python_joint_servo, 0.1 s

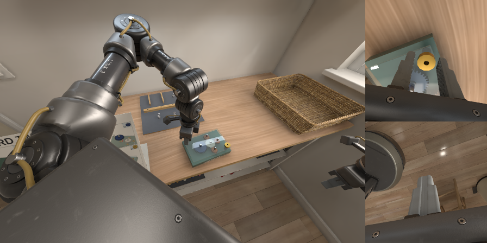R joints 121 40 -124 120 -67 13 -57, 463 -293 960, 1 0 -100, 69 -73 0, 0. L joints 107 29 -112 134 -70 1 124, 390 197 908, 0 0 -100, 94 35 0, 33. Torso joints 697. Base. Head 33 49. Camera 115 43 1390, 55 36 -75, 55 -83 0
right.servo_j([2.106, 0.696, -2.164, 2.095, -1.172, 0.231, -1.003])
right.gripper.move(0.000)
left.servo_j([1.868, 0.500, -1.957, 2.346, -1.221, 0.019, 2.159])
left.gripper.move(0.033)
torso.move(0.697)
base.move(0.000, 0.000, 0.000)
head.move(0.583, 0.853)

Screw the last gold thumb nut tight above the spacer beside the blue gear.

left.servo_j([1.868, 0.499, -1.957, 2.344, -1.222, 0.020, 2.656])
